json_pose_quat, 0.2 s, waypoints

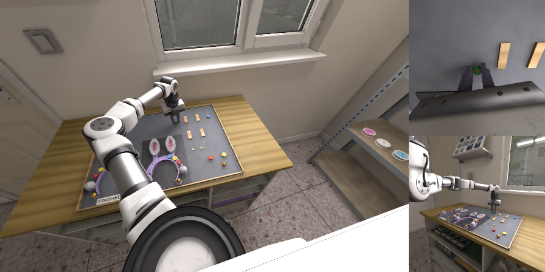R 869 -25 30, 0 0 -100, 18 -98 0, 20. Base. Camera 245 -21 596, 63 -17 -75, -26 -96 0
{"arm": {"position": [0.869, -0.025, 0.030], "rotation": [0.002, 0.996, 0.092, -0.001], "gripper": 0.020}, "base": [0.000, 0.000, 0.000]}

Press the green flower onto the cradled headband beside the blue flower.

{"arm": {"position": [0.854, -0.018, 0.063], "rotation": [0.002, 0.995, 0.101, -0.001], "gripper": 0.000}}
